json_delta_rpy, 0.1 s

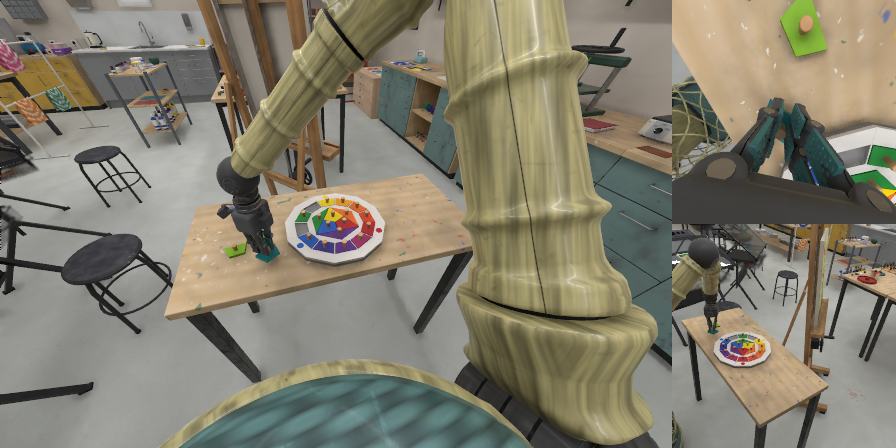R 602 14 862, 1 0 -100, 75 -66 1, 13. Base. Head -21 43. Camera 127 -29 1349, 68 -26 -68, -36 -93 0

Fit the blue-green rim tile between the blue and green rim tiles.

{"arm": {"position": {"x": 5.8, "y": -8.2, "z": 9.8}, "rotation": {"roll": 0.2, "pitch": -0.4, "yaw": 4.9}, "grip": 0.00}}
